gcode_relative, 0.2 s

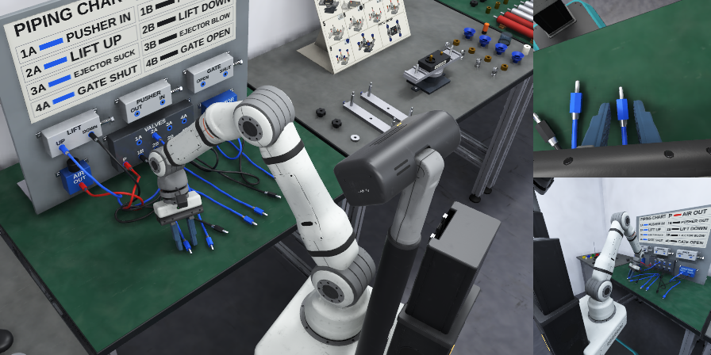R 465 51 15, -39 22 -90, 50 87 0, 28. Base. Camera -219 809 1222, 37 -62 -69, -83 -55 4

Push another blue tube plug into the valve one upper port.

G91 G1 X2.4 Y-1.4 Z-0.8
